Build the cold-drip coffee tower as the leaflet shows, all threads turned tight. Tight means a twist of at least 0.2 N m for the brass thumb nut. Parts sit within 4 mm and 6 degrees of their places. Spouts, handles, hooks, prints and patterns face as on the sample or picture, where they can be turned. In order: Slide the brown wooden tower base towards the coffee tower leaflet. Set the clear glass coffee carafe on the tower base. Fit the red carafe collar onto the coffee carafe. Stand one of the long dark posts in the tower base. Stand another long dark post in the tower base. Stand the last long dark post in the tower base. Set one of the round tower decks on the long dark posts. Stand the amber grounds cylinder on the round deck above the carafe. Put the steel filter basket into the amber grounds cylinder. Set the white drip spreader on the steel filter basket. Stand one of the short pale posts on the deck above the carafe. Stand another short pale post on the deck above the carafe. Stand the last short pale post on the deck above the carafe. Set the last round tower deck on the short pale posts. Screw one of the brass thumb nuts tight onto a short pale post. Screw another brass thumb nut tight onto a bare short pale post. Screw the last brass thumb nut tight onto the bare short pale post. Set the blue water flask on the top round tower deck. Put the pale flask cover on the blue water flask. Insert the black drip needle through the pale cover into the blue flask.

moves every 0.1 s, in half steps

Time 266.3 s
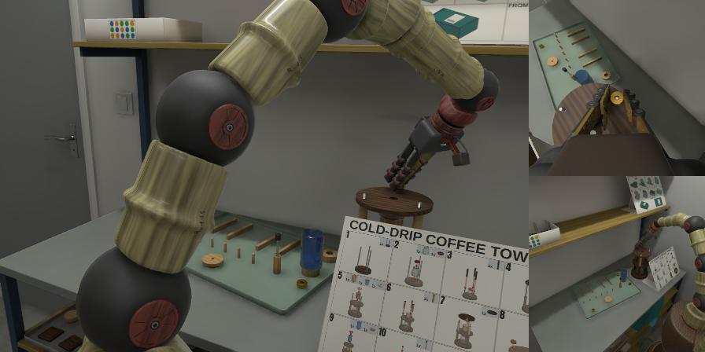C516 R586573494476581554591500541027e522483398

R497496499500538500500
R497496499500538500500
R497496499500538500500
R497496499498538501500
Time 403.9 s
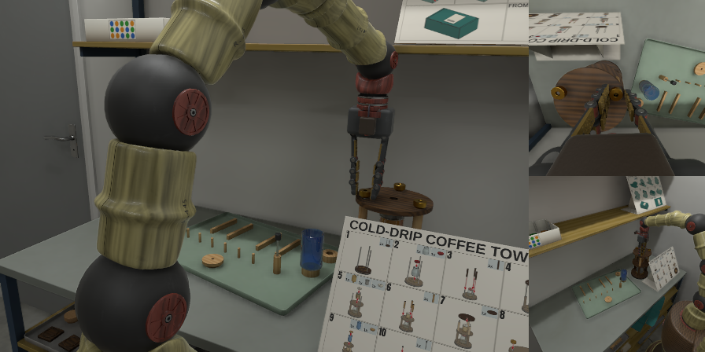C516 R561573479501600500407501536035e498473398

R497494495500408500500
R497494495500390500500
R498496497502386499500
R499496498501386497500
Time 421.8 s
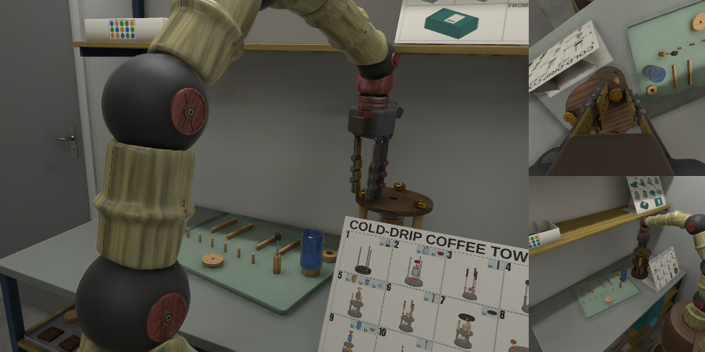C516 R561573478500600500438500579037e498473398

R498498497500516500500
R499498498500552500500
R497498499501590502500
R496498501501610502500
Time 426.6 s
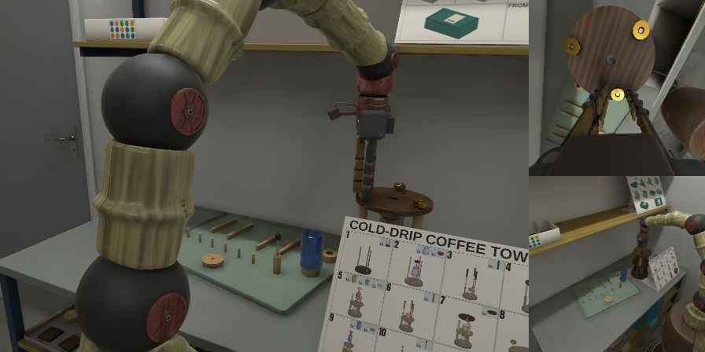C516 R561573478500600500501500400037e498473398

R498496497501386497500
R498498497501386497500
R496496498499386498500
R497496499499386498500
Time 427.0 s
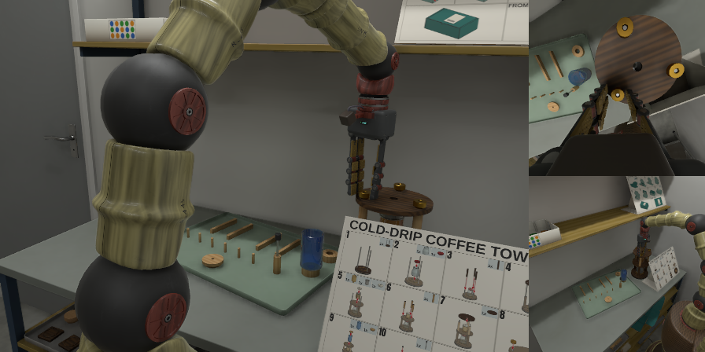C516 R561574478500600501574500433037e498473398

R499496498501386497500
R498496497501386497500
R498496497499386498500
R497496499499386498500
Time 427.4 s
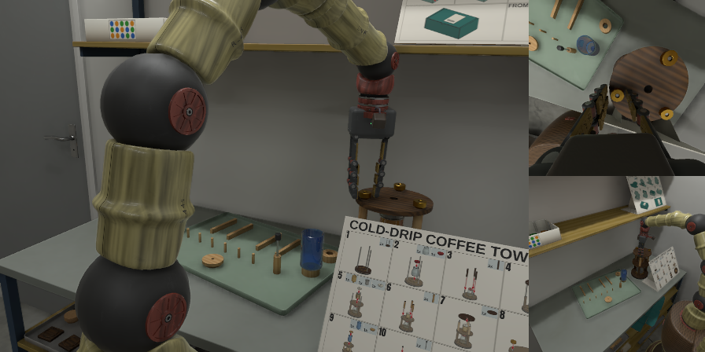C516 R561573478500600501600500508037e498473398

R497498499499386498500
R496496498501386497500
R496496498501386497500
R498496497499386498500
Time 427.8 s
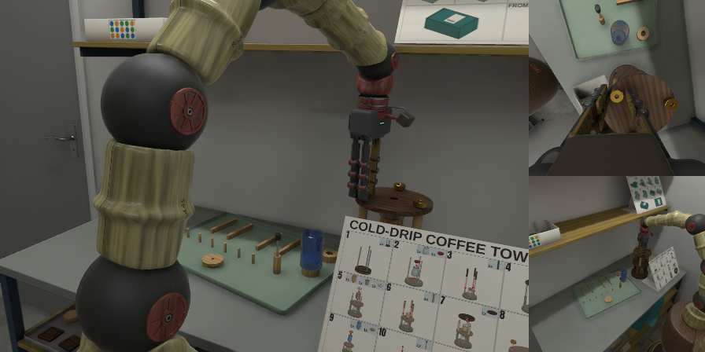C516 R561573478500600501562499579037e498473398

R499496498499384498500
R499496498499386498500
R497496499501386497500
R496496498502386499500
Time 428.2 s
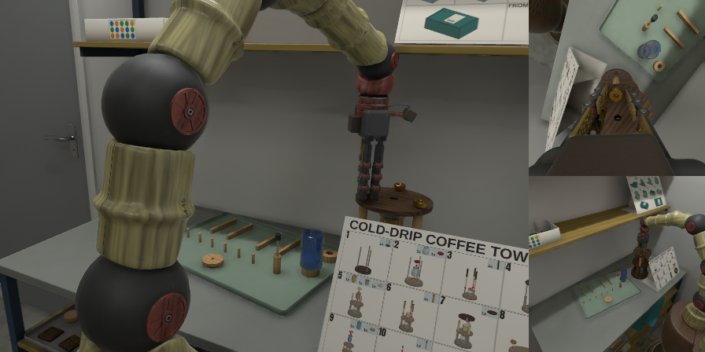C516 R561573478501600500484500599037e498473398

R496496498500394500500
R498496497499432498500
R499498498499472498500
Re503494508
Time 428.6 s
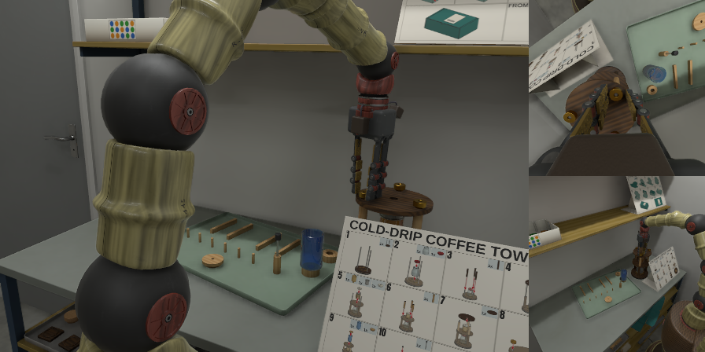C516 R561573478501600500438500578037e498473398

R496496498
hold
R496496498500502500463
hold
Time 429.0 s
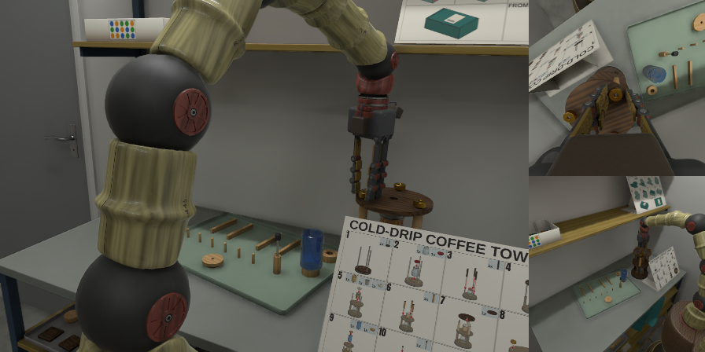C516 R561573478500600500438500578037e498473398

R499496498500502500500
R499496498500504500500
R499496498502514499500
R496498498503548501500
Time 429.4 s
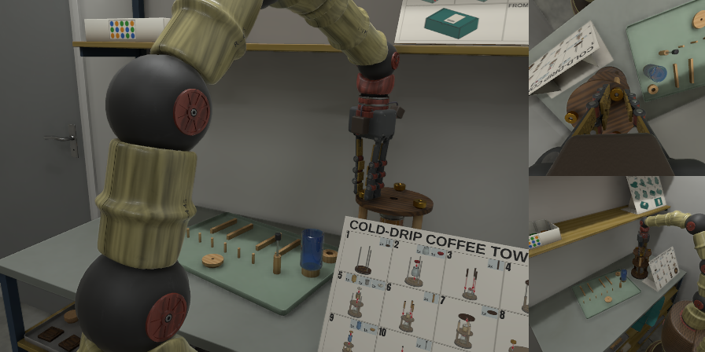C516 R562573478501600500442500581027e498473398

R496496501501584502500
R496498501501604502500
R496498501501608502500
R494498502501608502500
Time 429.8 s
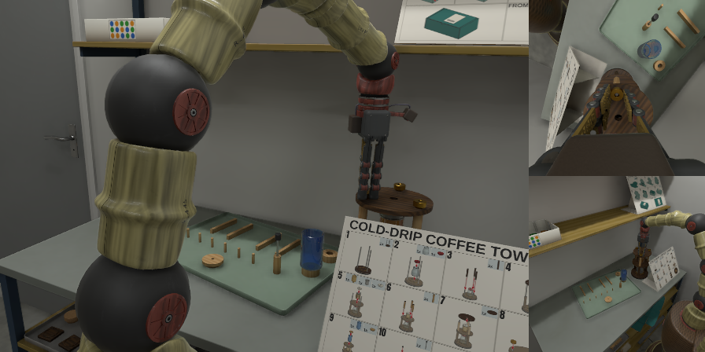C516 R562573478501600500504500600027e498473398

R494498502502608503500
R494498502502610503500
R494498502501610502500
R494498502501608502500
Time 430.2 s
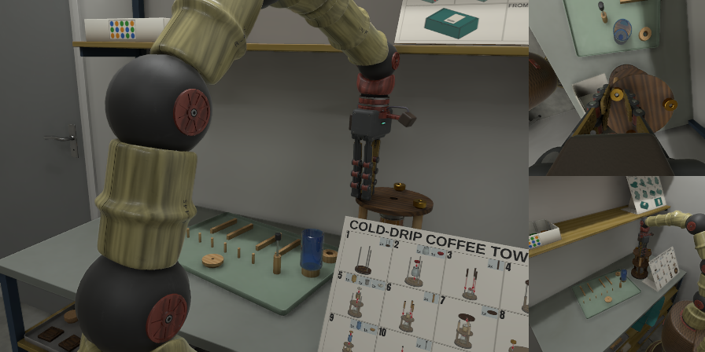C516 R562573478501600500573499568026e498473398

R494498502501608502500
R495498503504608502500
R495498503504608502500
R497498502504608502500
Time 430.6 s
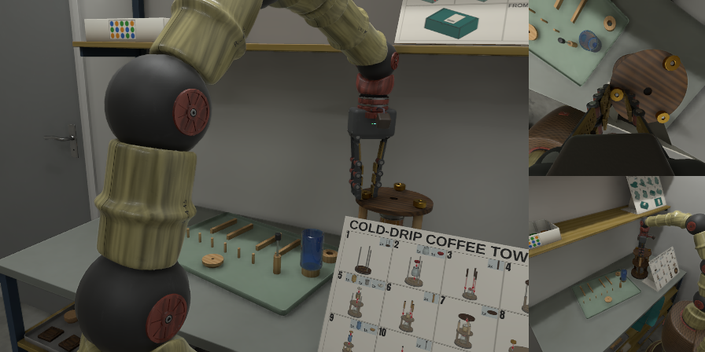C516 R561574478501600500600499499027e498473398

R497498502501610502500
R496498501501610502500
R494496499501610502500
R496496501504610502500
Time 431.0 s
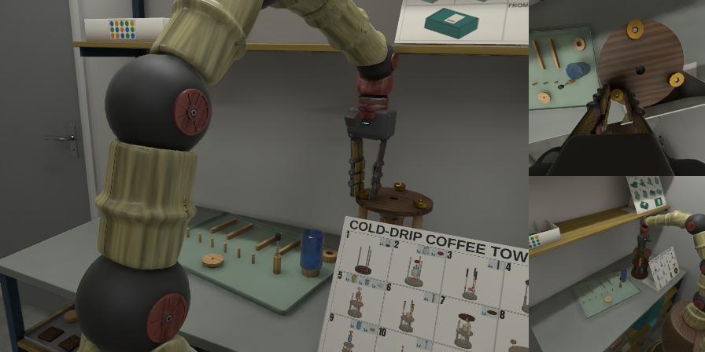C516 R562574478501600500571499430027e498473398

R496496501504610502500
R494496502503608501500
R496496501501608502500
R497496502502610503500
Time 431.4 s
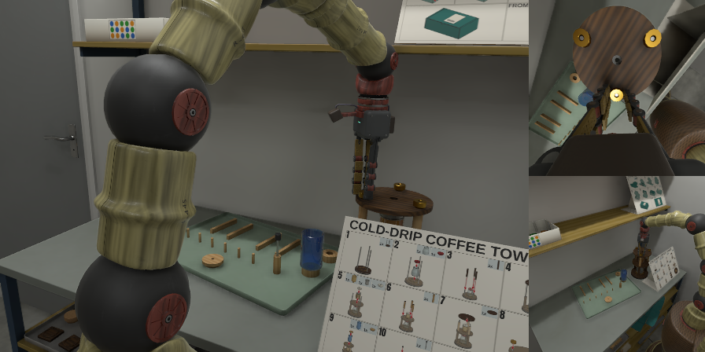C516 R561574478501600500502500400027e498473398

R497496502502610503500
R497496502503610501500
R497496502503604501500
R497496502503580501500
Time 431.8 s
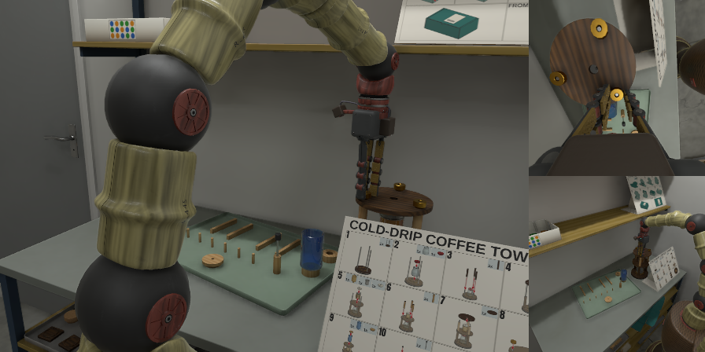C516 R561574478500600500433500426027e498473398

R497496499500552500500
R497496502500530500500
R497496502502518499500
R497496499503510501500
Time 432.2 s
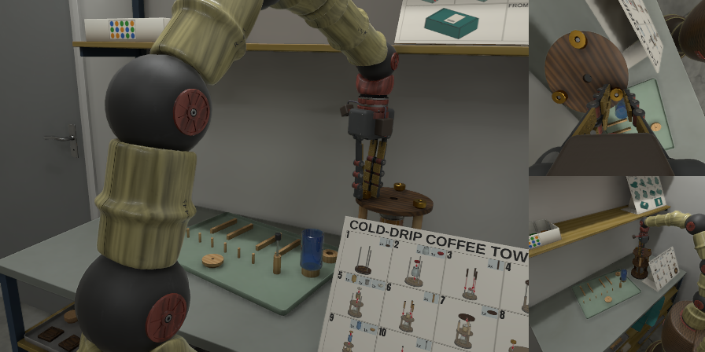C516 R561574478500600500416500446026e498473399

hold
hold
R497496499500524500500
R497496499500542500500
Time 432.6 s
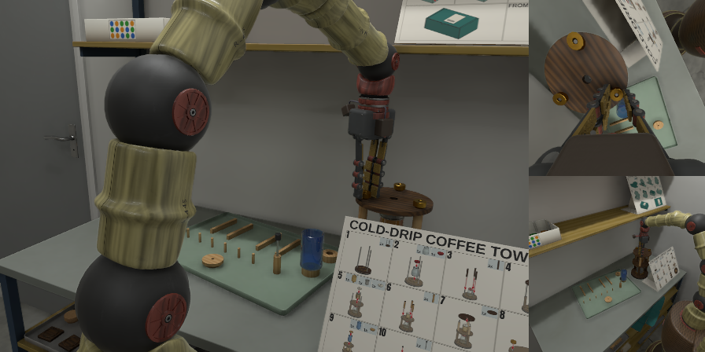C516 R561574478500600500412500452027e498473398

R497496499502538499500
R498496497502522499500
R498496497
R498496497500506500500
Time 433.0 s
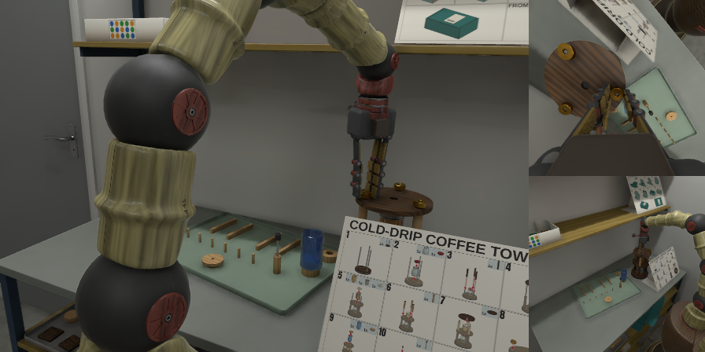C516 R561574478500600501405501469027e498473398

hold
hold
hold
hold
R498496497500524500500
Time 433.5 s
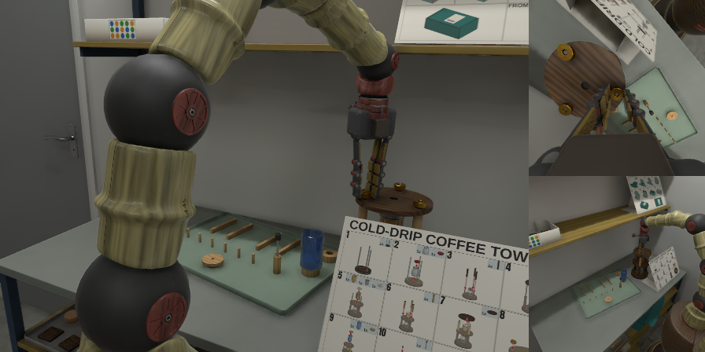C516 R561574478500600501404501471027e498473398

R498496497500542500500
R496496498500538500500
R496496501500522500500
hold
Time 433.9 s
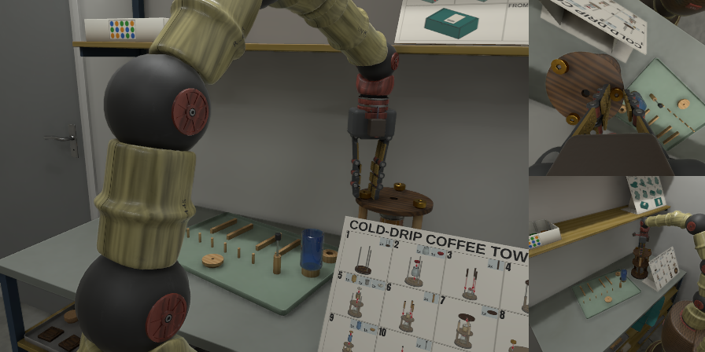C516 R561574478500600500400500493026e498473398

hold
R497496499
hold
R497496499500502500513
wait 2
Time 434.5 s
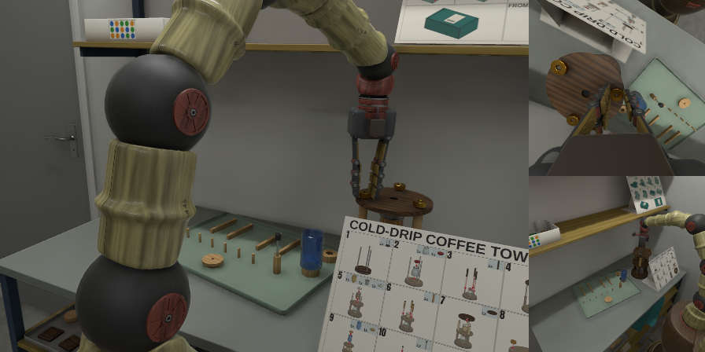C516 R561574478500600500400500494028e498473398

hold
hold
hold
hold
hold
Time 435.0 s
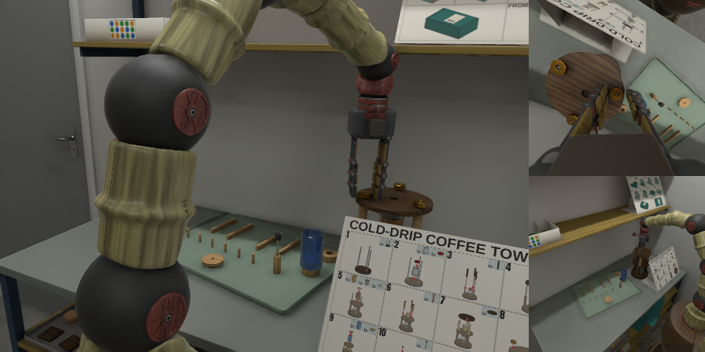C516 R561574478500600500400500494039e498473398

R496482498500500500538
R495468496
R492458491502498499500
R484458484500496500500
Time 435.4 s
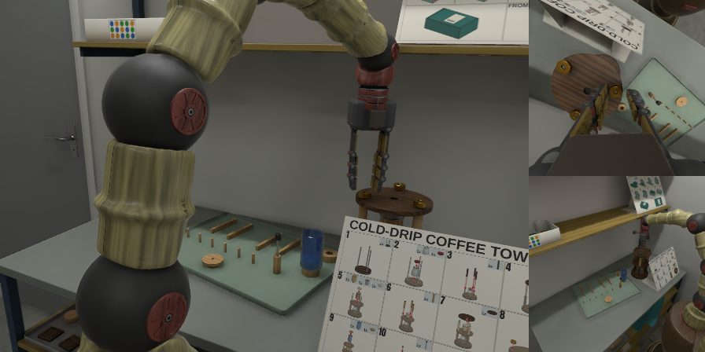C516 R560568477501600501400501493042e497471397

R469462475496492501500
R450474473492488498500
R427498475486478497500
R412520481481470496500
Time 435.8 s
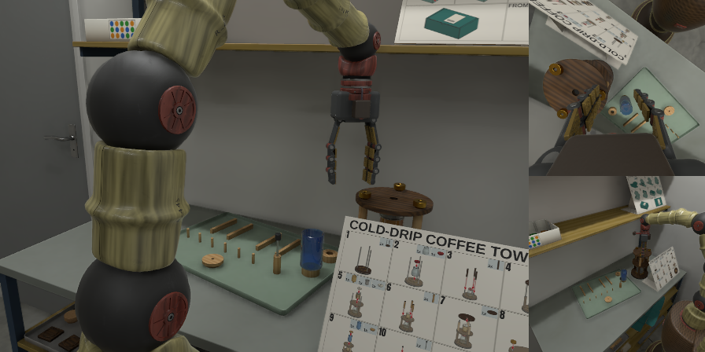C516 R549565472502600494402501481075e490468392

R408542493478468496500
R415554510478466496500
R432560532479466495500
R451558553481466494500
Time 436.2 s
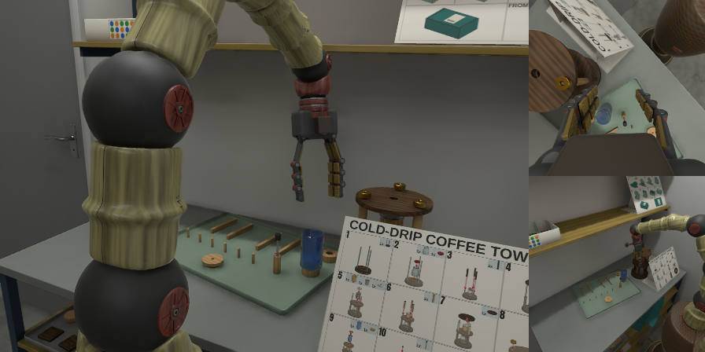C516 R533577476510597480409501458077e486470398

R474552571482468491500
R492548583482468491500
R508544589482468488500
R517544585484466487500
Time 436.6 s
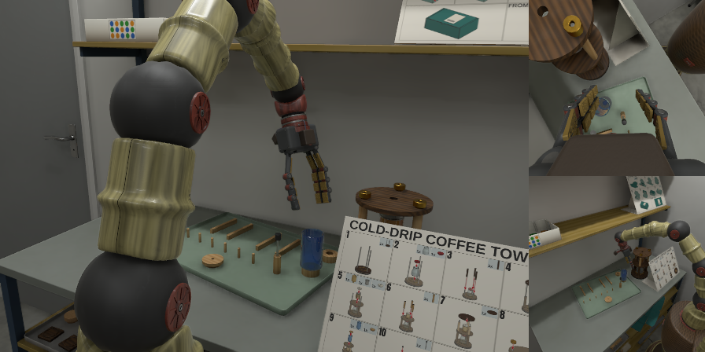C516 R532587494523592470422500438077e486480418

R522548577485466486500
R522554567488470486500
R518556548492478488500
R512552528496486491500
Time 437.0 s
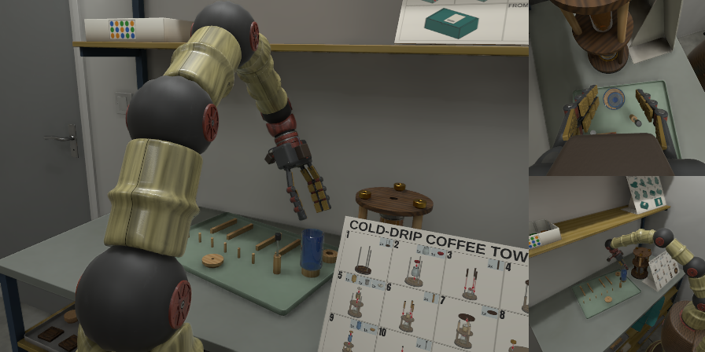C516 R535599507537587467435499424077e487493434

R508538512499492496500
R504524502
hold
R501502497
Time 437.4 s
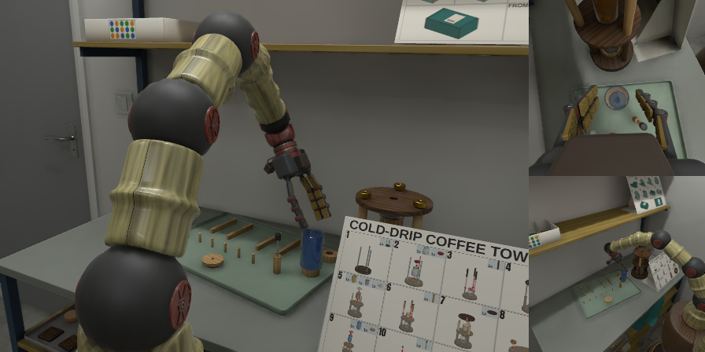C516 R536604508539586468437500423077e487497438

hold
hold
R501496497
hold
R504496495
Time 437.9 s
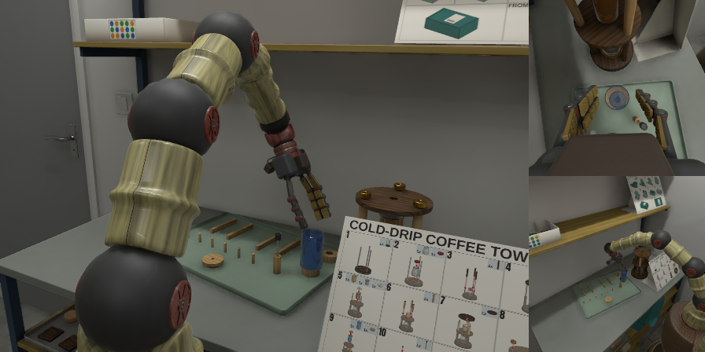C516 R536604508539587468437500423077e487496437

hold
hold
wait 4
R502510496
R501524494
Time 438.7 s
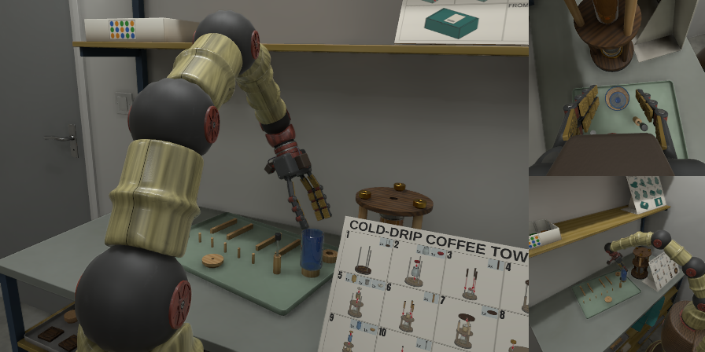C516 R537605508539587468437500423077e487497437

R500538493
R501544497
R499546498
R499544498
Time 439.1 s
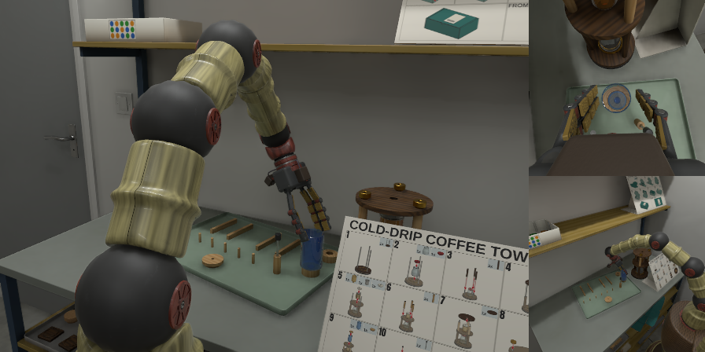C516 R537614508539587468437500423077e488501440

R501534497
R501522497
R501508497
hold
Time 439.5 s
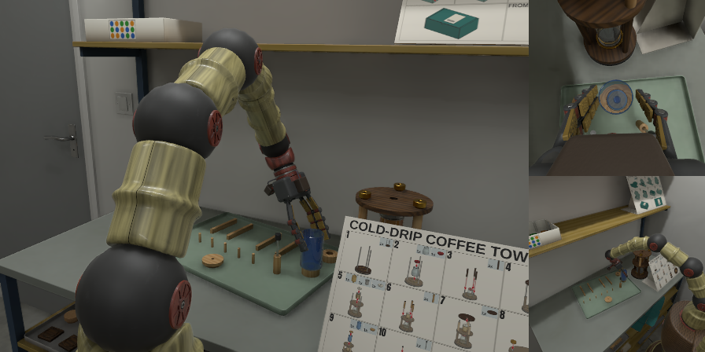C516 R537620507539587468437500423077e488503442

hold
R499498498500500500474
hold
hold
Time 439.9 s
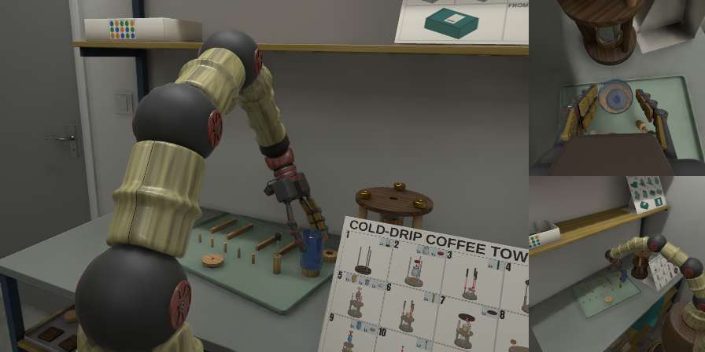C516 R536620508539587468437500423077e488503442

hold
R501496497
hold
hold
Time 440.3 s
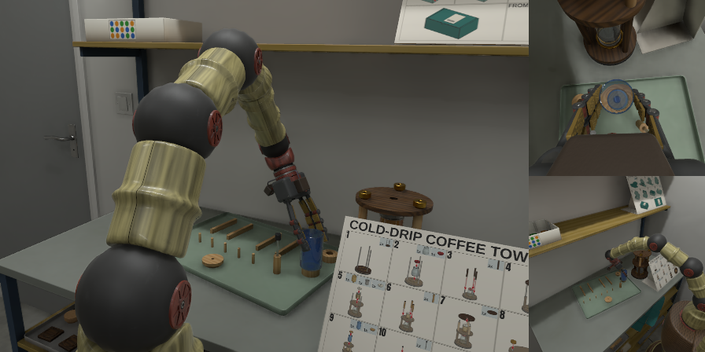C516 R536620508539587468437500423059e488503442

hold
hold
hold
R501482497500500500490
R501464497
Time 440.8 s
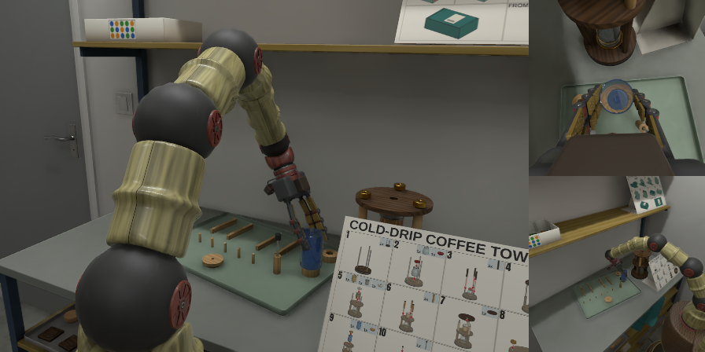C516 R537619508539586468437500423059e488503442

R501440497
R502424492
R504406481500494500500
R505396465500486500500
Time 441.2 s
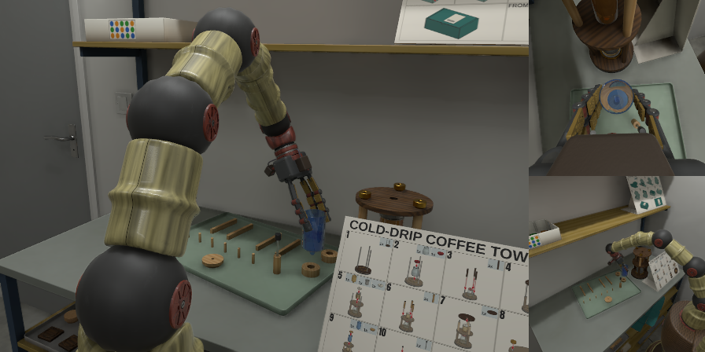C516 R537603505540587470439500421059e487495436

R508392448500478500500
R510396437501470502500
R512402433500464500500
R512402433500464500500
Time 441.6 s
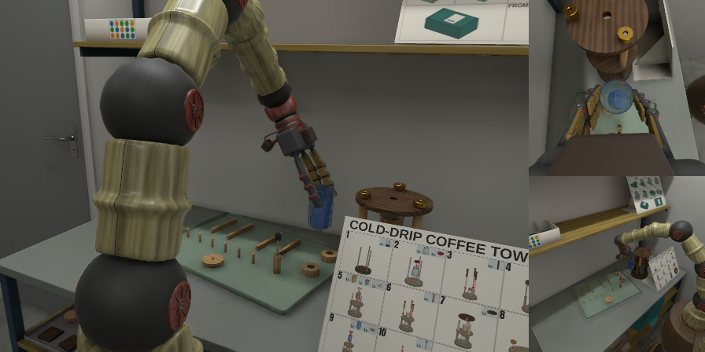C516 R539582493545587481459501409059e483479416

R510400440498464501500
R511396449498466501500
R517392457500466500500
R526392467500466500500
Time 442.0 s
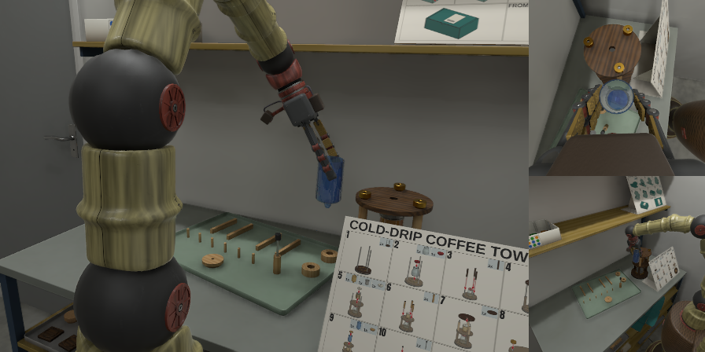C516 R542560483548587493484501401059e478468394

R545400477499466498500
R565418482499466498500
R586442487499466498500
R601462489501466497500
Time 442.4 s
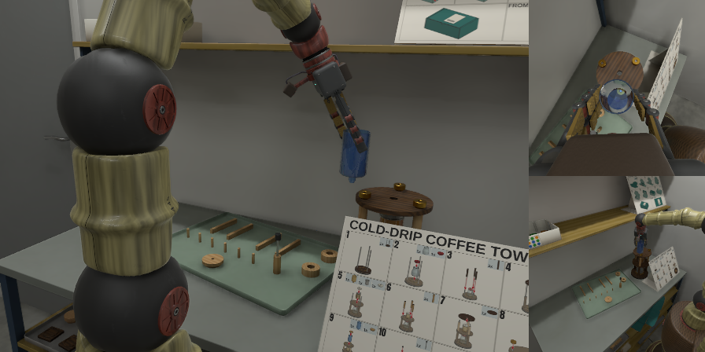C516 R557546480548587504508500400059e478464384

R607484490501468497500
R600502490501472497500
R576522491501482497500
R552532494501490497500
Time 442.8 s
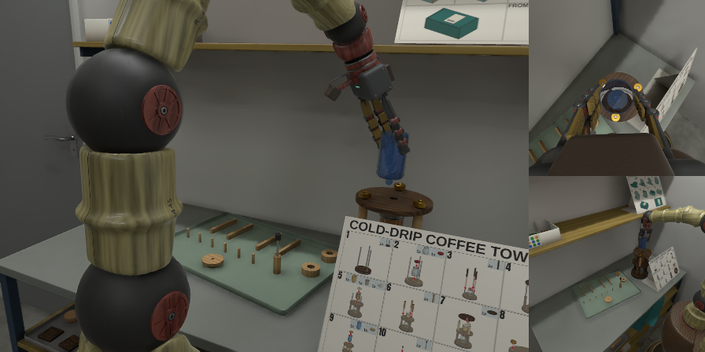C516 R576548479547587513525501403059e484464384

R524530496
R506522498
hold
hold
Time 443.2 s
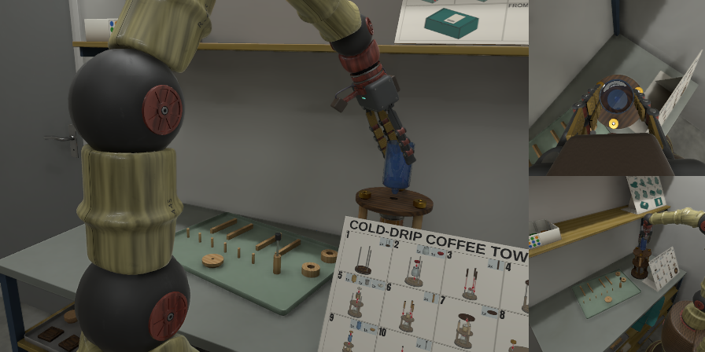C516 R578552479548587513526501403059e485465385

R496498498
hold
hold
hold
R496496498
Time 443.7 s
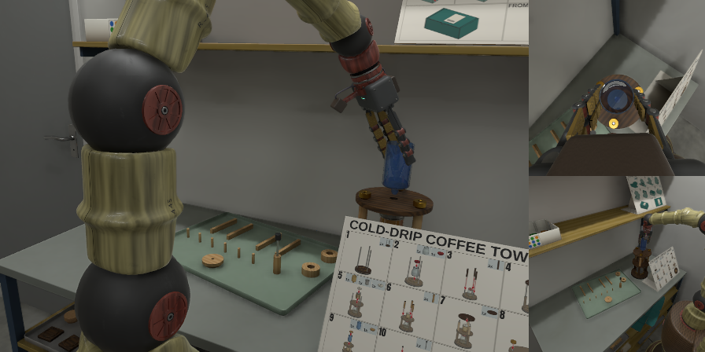C516 R578552479548587513526501403059e485465385

R494496499
hold
hold
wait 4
R499500498
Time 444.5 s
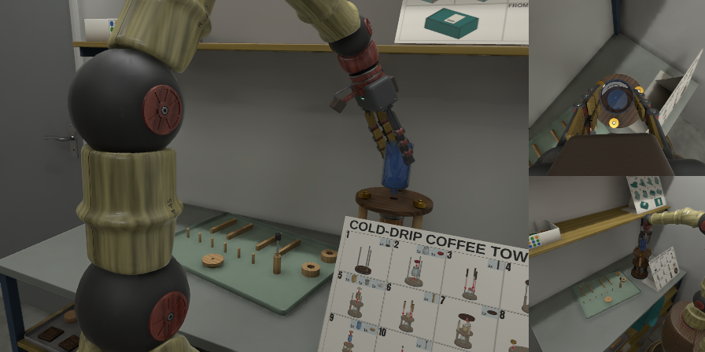C516 R578553479548587513526501403059e485465386

R499504498
R499506498
R499506498
R499506498
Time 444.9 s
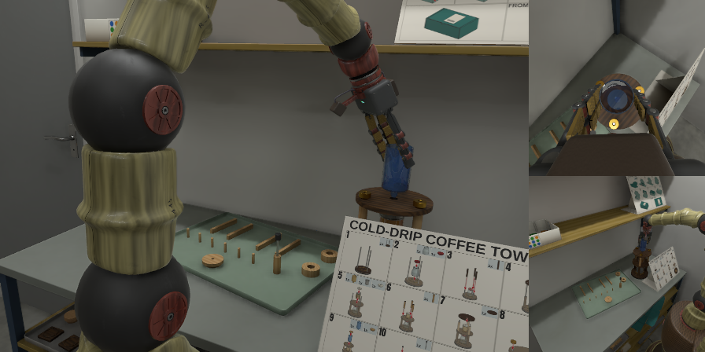C516 R578555479548587513526500403059e486466386

R499508498
R497512499
R497516499
R498516497
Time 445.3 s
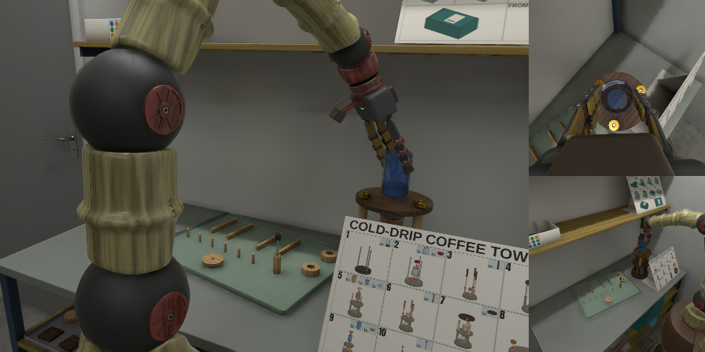C516 R578558479548587513526501403059e486466387

R498514497
R498508497
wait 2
R498500497500500500513
hold
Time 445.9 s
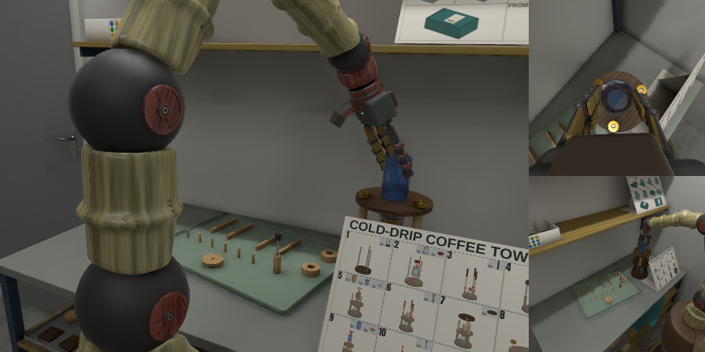C516 R578560479548587514526501403059e487467387

hold
hold
hold
hold
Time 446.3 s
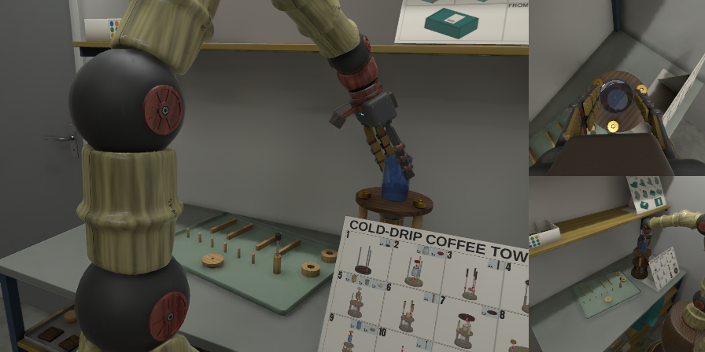C516 R578560479548587513526501403071e487467387

hold
hold
hold
R497496499
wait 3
R498482497500500500506
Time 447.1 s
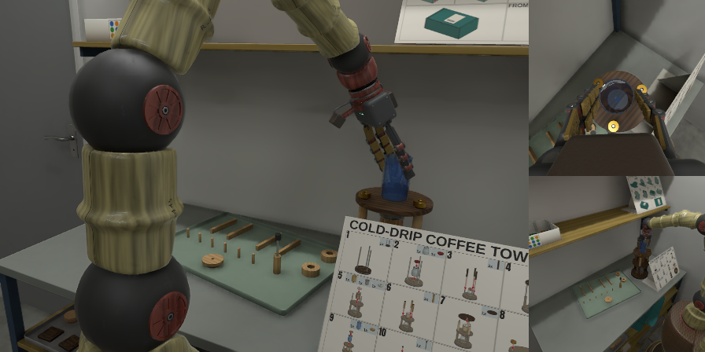C516 R578560479548587513526500403072e487467387

R498464497
R499446498
R496440498
R496448498
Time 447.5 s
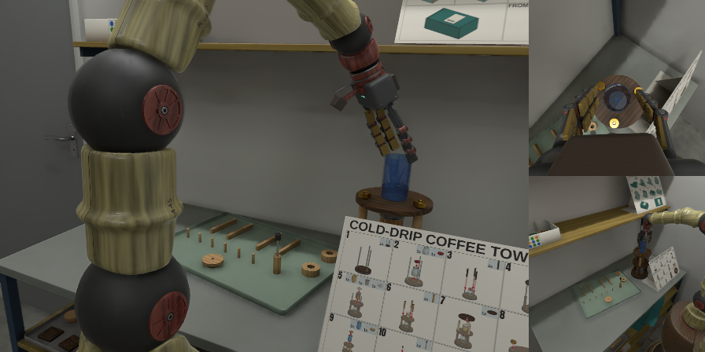C516 R578550479548587513526501403078e485465385

R491466497
R471486500
R449504503
R423524504
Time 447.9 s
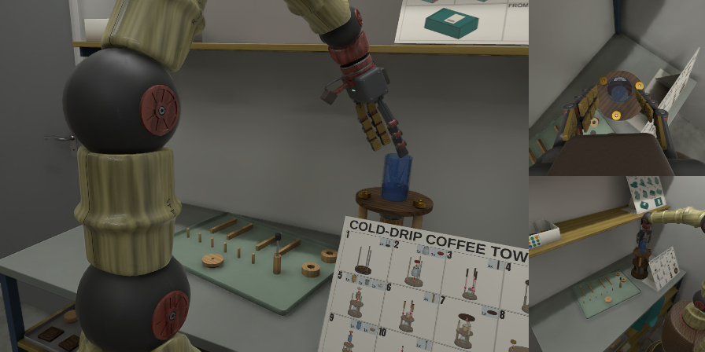C516 R571549480548587513526500403078e483464383

R404538508501498502500
R397546512499492503500
R396550515498490504500
R402556519499488506500
